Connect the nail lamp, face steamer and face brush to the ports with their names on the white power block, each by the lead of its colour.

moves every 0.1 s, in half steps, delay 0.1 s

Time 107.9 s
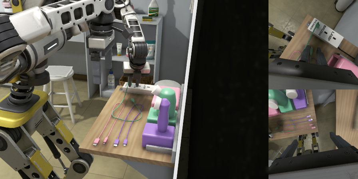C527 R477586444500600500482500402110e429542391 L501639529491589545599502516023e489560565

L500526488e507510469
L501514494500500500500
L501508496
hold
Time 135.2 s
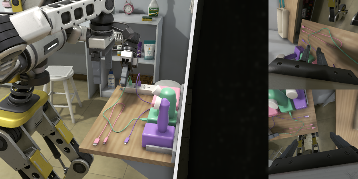C527 R477586444500600500482500402110e429542391 L488624499485573433495567574024e472604601

L465508407513438555500
L467512407515438555500
L467518407516438553500
L466526409514438553500
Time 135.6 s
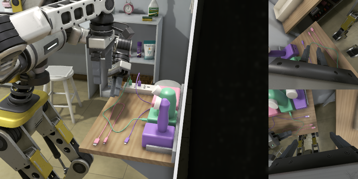C527 R477586444500600500482500402110e429542391 L480627479485575436439545566024e482606583

L468534412514438553500
L468542414512440551500
L469548416513444545500
L472548422509458534500e487548419
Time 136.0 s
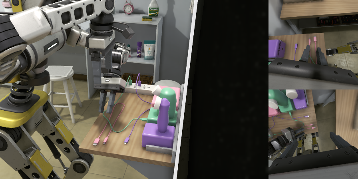C527 R477586444500600500482500402110e429542391 L473636460486576437406510534024e484613564

L475544433505474521500e460576423
L481532452502486511500e459566443
L489520470e475534466
L496510485
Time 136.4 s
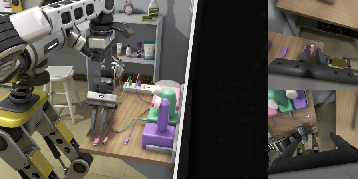C527 R477586444500600500482500402110e429542391 L469643449486577437402500521024e477625551

L497504493
hold
hold
hold
L500516502e486516500
